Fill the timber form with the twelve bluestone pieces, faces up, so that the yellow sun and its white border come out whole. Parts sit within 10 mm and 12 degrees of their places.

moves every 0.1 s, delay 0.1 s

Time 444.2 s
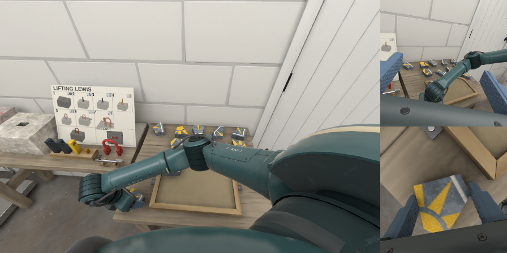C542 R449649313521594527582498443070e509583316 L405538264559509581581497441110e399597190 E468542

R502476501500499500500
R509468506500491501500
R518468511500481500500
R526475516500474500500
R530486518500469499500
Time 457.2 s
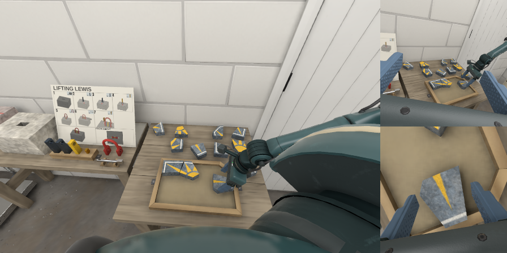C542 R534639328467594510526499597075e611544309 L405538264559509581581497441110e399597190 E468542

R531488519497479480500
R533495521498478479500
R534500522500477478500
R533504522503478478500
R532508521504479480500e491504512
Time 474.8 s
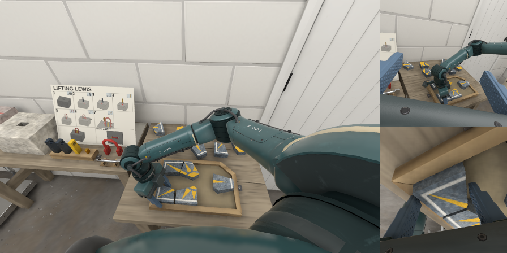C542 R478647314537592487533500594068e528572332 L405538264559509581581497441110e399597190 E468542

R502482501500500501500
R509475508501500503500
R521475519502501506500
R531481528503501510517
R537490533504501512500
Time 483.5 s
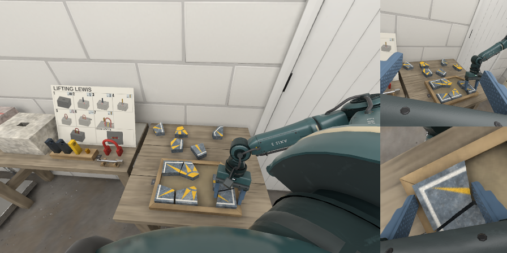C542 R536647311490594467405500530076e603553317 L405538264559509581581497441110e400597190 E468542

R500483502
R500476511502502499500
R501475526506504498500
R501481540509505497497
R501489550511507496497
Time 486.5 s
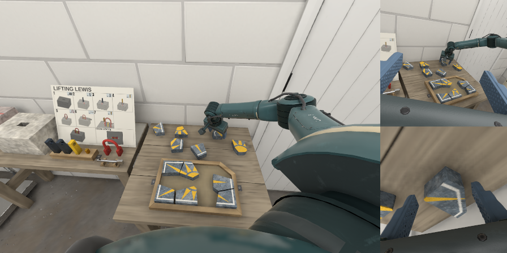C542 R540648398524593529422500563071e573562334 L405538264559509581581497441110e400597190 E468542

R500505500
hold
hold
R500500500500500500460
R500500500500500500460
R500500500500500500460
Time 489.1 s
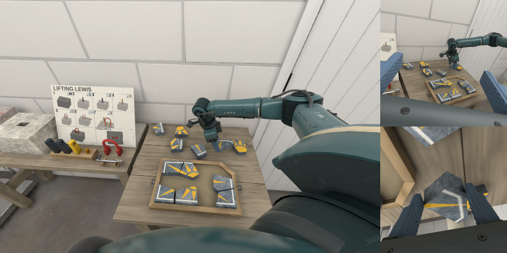C542 R533634365538593496513499599059e575560334 L405538264559509581581497441110e400597190 E468542

R494502464499532500500
R494504466499530500500
R494505469500528500500
R495505474500524499500
R496504481500518499500
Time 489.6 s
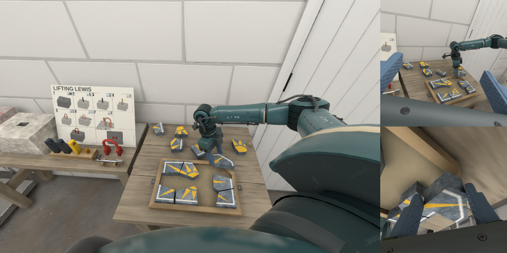C542 R530636347529593476564500576059e579563331 L405538264559509581581497441110e399597190 E468542

R498502490500509500500
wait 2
R500499500
hold
R499501500499500499500
R499502501
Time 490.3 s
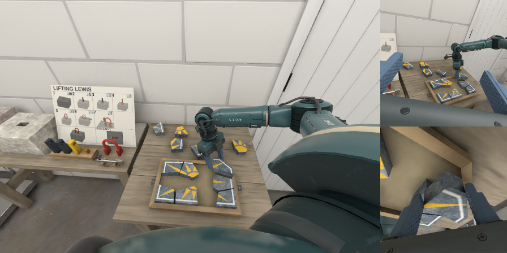C542 R529637343526593473573500568059e581563330 L405538264559509581581497441110e399597190 E468542

R499504500500500499500
R499504500
R500505500
R500505500
R500503500
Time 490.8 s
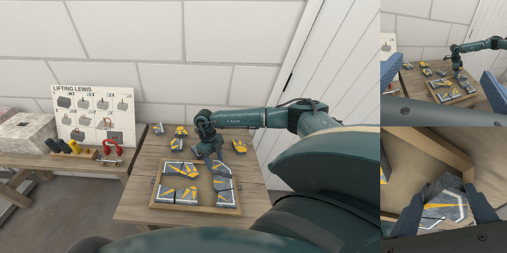C542 R529640343527592472573499568059e580565331 L405538264559509581581497441110e399597190 E468542

hold
hold
R500506500
R501512500
R503513500500501500500
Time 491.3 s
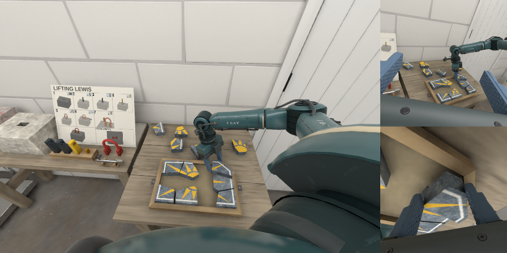C542 R529642344527592472573499568059e579565330 L405538264559509581581497441110e399597190 E468542

R505509501
R503505501500501500500
R502502501
hold
hold
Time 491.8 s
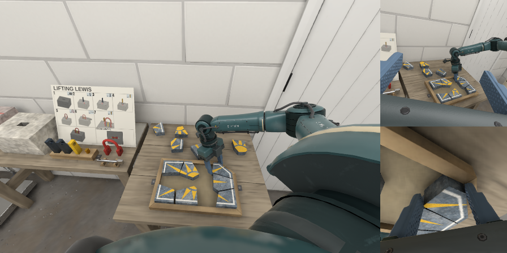C542 R530646344526593472574500567059e579567330 L405538264559509581581497441110e400597190 E468542

R502501501500500500510
R502501501500500500508
hold
hold
R499498500
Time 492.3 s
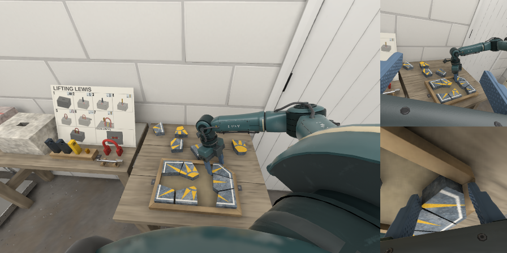C542 R531646344525593472574500567067e579567330 L405538264559509581581497441110e399597190 E468542

R499488501501499500500
R499478503502497501500
R496475510505488506500
R491479517508478511520
R489485522509474513500
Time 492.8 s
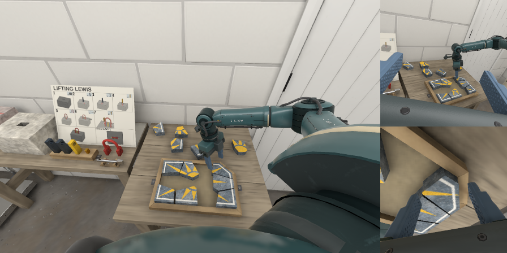C542 R529638347523595481565500576067e582563330 L405538264559509581581497441110e399597190 E468542

R489492524509473515500
R489497524508472517500
R489499523506472517500
R488502524504471517500
R489505524502472518500
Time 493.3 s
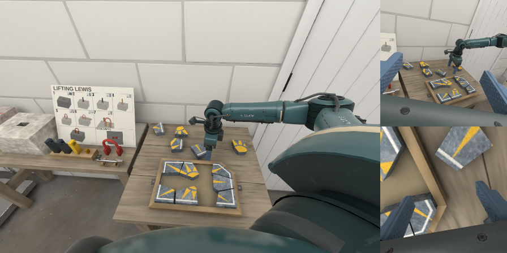C542 R523634360497600501517500598087e588559327 L405538264559509581581497441110e399597190 E468542

R490507523500473518500
R490509522498474516500
R491509518498478513500
R493507513499484510500
R496505506499491506500e493502503
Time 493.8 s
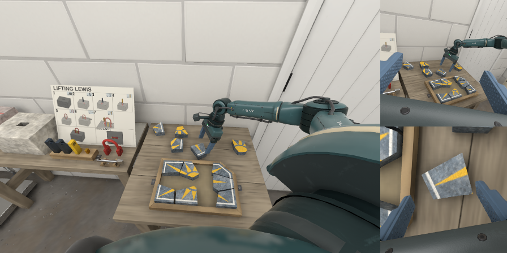C542 R518639371470595491472500596087e587562327 L405538264559509581581497441110e400597190 E468542

R499502502
hold
hold
R497508499500500499500
R495516498
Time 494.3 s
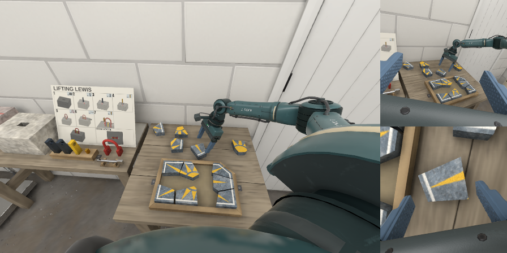C542 R517640372467594489467500594087e585563328 L405538264559509581581497441110e400597190 E468542

R496519498
R499517500500500500491
R500514500
R500510500
R500505499
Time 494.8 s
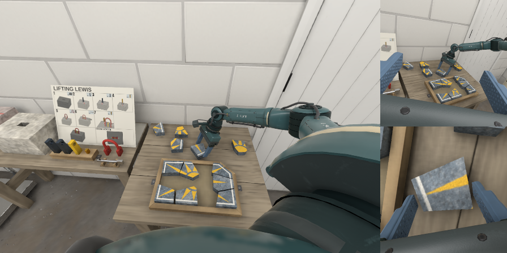C542 R516649372468594488467500594078e581567329 L405538264559509581581497441110e400597190 E468542

hold
hold
R500500501500500500460
R500500501500500500460
R500500500500500500460
R500500500500500500490
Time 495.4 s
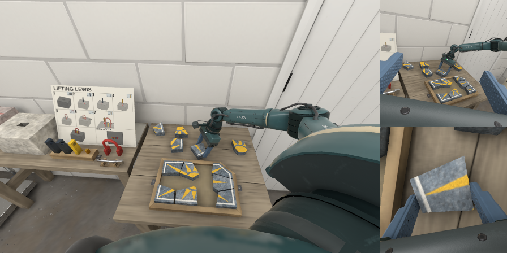C542 R516650372468594488467500594070e581568329 L405538264559509581581497441110e400597190 E468542

R500500500500500500490
R500500500500500500490
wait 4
R500488500
R499475498500502500500
R493467493500511500500
R488467485500520500500
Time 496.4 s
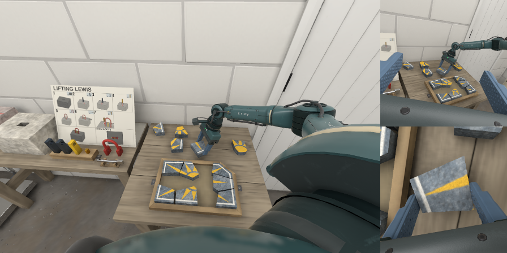C542 R515643371468594490470500595070e583565328 L405538264559509581581497441110e400597190 E468542

R484475479500527500500
R482486476500532500500
R481494475499534501500
R481498475499534501500
R481499475499534501500
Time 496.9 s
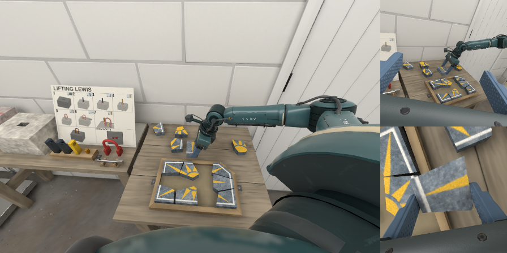C542 R506634359467594509525500597070e590560326 L405538264559509581581497441110e400597190 E468542

R480499474500534500500
R480499475500534500500
R481499476500534501500
R481499476499535501500e471521506
R480500475499535500500e464523506
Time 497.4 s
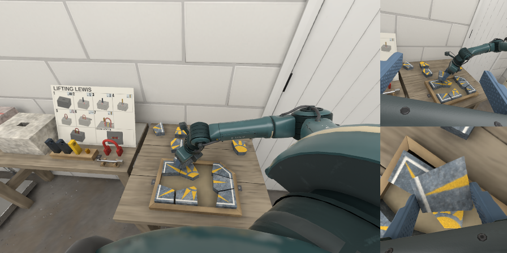C542 R496634345479594527578500563070e582568328 L405538264559509581581497441110e400597190 E468542

R480500475500534500500e460525503
R481501475500534500500
R482503476500533500500
R483505478500530500500e459519496
R486505481500525500500e466508500
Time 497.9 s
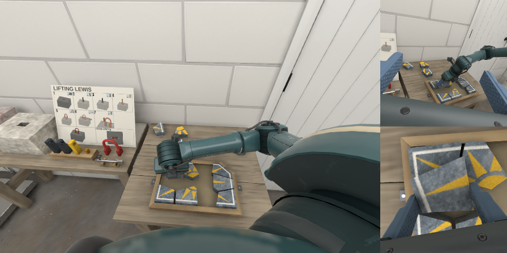C542 R485635332499594534600500504070e561582328 L405538264559509581581497441110e400597190 E468542

R489503486500519500500e473502502
R494501493500511500500e485500501
hold
hold
hold
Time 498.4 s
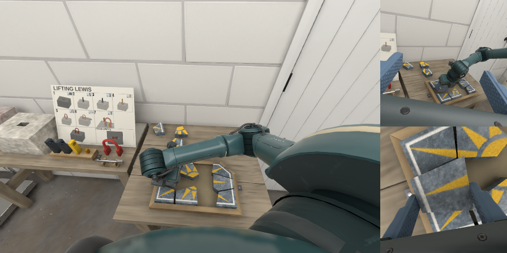C542 R481637327507594533598499480070e549584328 L405538264559509581581497441110e399597190 E468542

R499501500501500501500
R499503500501500502500e501496503
R500507500e501494504
R500510501e500496502
R501514500e499501499
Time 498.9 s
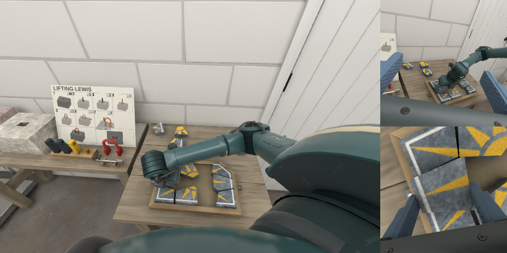C542 R481639327505594533598501480070e550583329 L405538264559509581581497441110e399597190 E468542

R499516500e499504498
R496514500501501500500
R493509501
R495505501
R498502500
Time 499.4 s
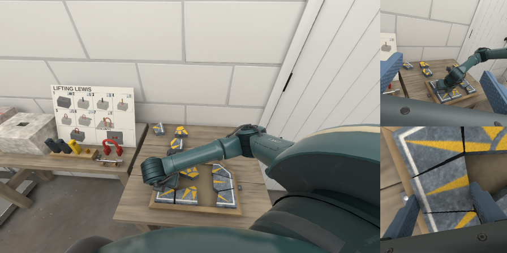C542 R479646328506594534598501479070e548585328 L405538264559509581581497441110e399597190 E468542

hold
hold
hold
R500501500499500501510
R500501500499500501508
hold
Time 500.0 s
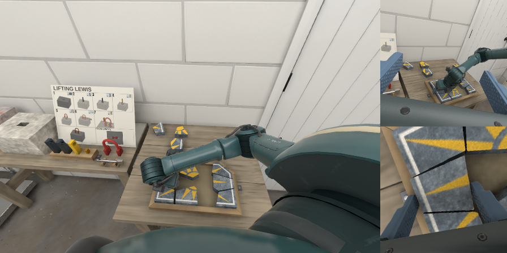C542 R479647328506594533598501479079e548585328 L405538264559509581581497441110e399597190 E468542

R500500500
R500494500
R501482500
R505472506501499500500
R513466513500496500500
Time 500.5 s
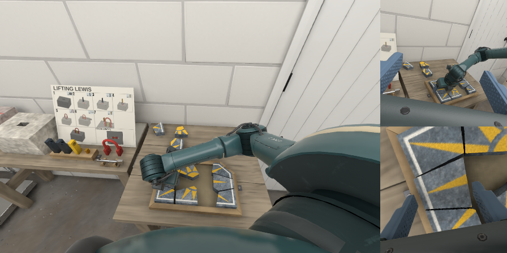C542 R479642328505594534598502480078e548584328 L405538264559509581581497441110e399597190 E468542

R522468522500494499522
R530477530500492499500
R535488535500491499500
R537496537500490500500
R538499538500490500500
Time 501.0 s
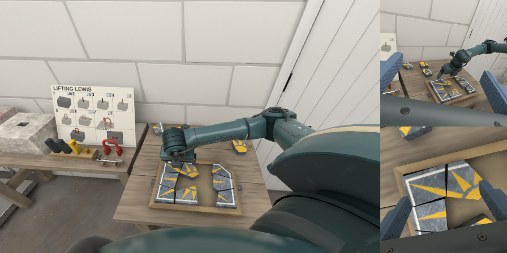C542 R494629343501594534600501493100e565573333 L405538264559509581581497441110e399597190 E468542

R538500537500490499500
R537500538500490499500
R537500538500490499500e533478490
R537500537500490500500e528478490
R536500535500490500500
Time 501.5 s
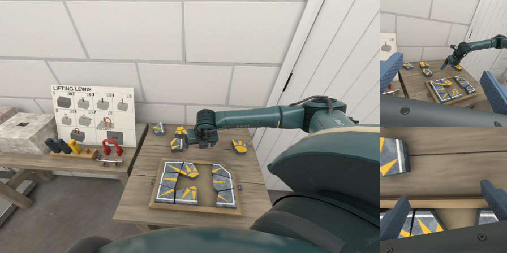C542 R515629364496594534599500513100e586561328 L405538264559509581581497441110e399597190 E468542

R531500531501492499500
R524500525501494499500
R516500516500496500500
R507500507500498500500
hold
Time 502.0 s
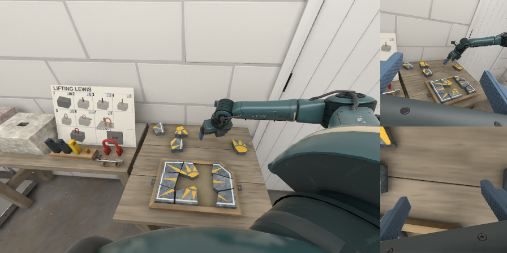C542 R528629377492594533597500525100e595555324 L405538264559509581581497441110e399597190 E468542

hold
hold
B500501499
B503505498
B506510496
B509515495
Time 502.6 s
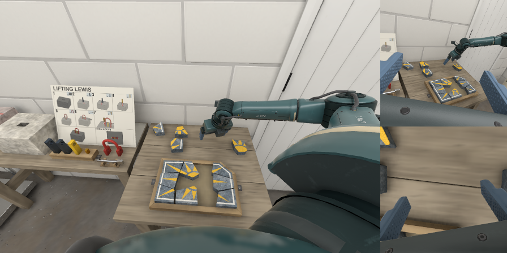C542 R528629377492594534597499525100e594555324 L405538264559509581581497441110e399597190 E468542

B512520493
B516524491
B518527489
B520530488
B521533487
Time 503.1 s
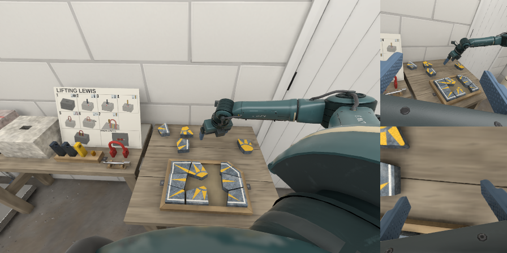C542 R528629377492594534597499525100e595555324 L405538264559509581581497442110e399597190 E468542

B522535486
B523536486
B524536486
B523535486
B523534487
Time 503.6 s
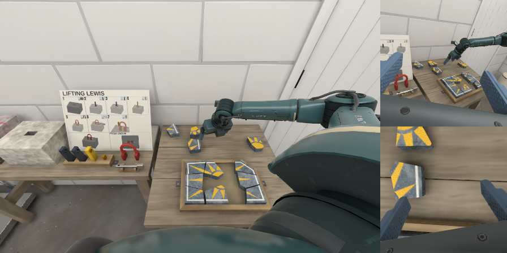C542 R528629377492594534597499525100e595555324 L405538264559509581581497441110e400597190 E468542

B521533488
B520531488
B518527489
B515523491
B512519492
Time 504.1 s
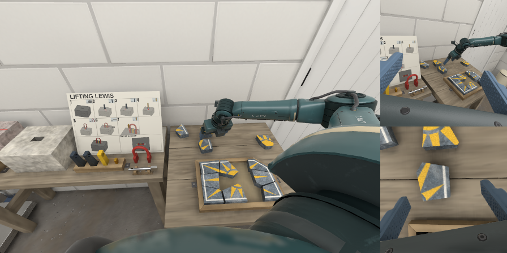C542 R528629377492594534597499525100e595555324 L405538264559509581581497441110e400597191 E468542

B509515494
B506511496
B503505498
hold
hold
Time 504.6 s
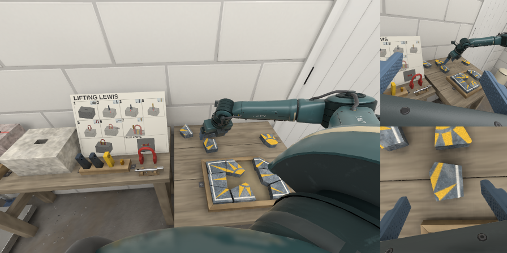C542 R528629377492594534597499525100e595555324 L405538264559509581581497441110e400597190 E468542

hold
hold
hold
hold
R492502507500497500472
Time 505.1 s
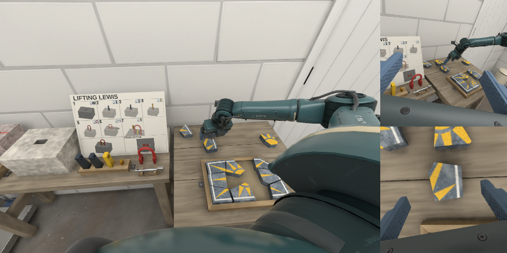C542 R528629377492594534597499525100e595555324 L405538264559509581581497441110e400597190 E468542

R483505514501494500500
R475508521501490500500
R470510526501488501500
R466511529502487501500
R464511530502486501500
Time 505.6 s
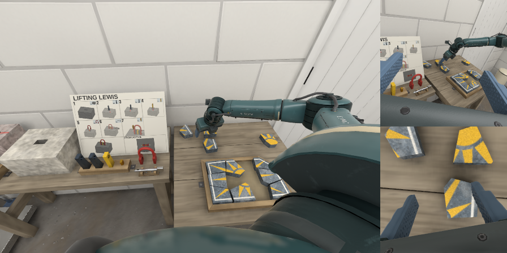C542 R518633386487593533593500538072e586560329 L405538264559509581581497441110e399597190 E468542

R465510530502486501500
R468510528502488501500
R474508522501490500500
R480505517501492500500
R490502509
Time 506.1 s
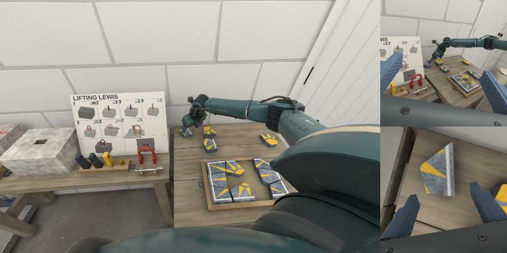C542 R501638400478593531581500558072e566566335 L405538264559509581581497442110e399597190 E468542

R497501503501499501500
hold
hold
hold
hold
hold
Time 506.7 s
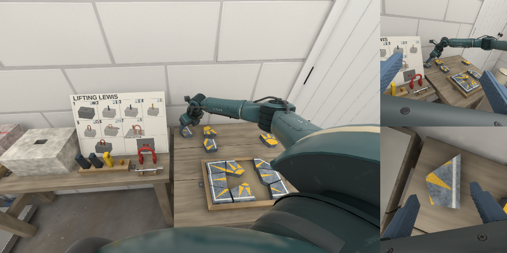C542 R498639403476592531579500561072e562567335 L405538264559509581581497441110e399597190 E468542

R501501501
hold
R500500500
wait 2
R498508502500501499500
R496517503
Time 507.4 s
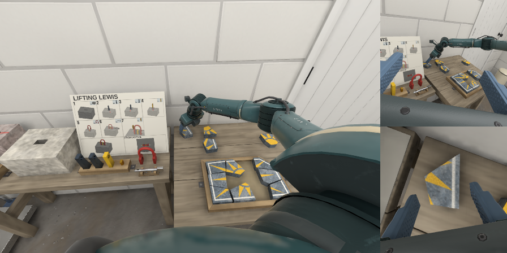C542 R498639403476592531579500561072e562567335 L405538264559509581581497441110e399597190 E468542

R496520501
R499518501501500500491
R500514500
R500510500
R500505500
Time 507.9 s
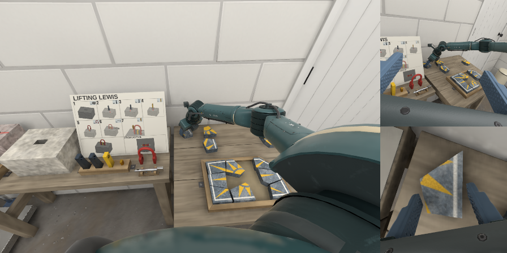C542 R497648404478592532580498561063e557571335 L405538264559509581581497441110e399597190 E468542

hold
hold
R500499500500501500460
R500500500500501500460
R500500501500500500460
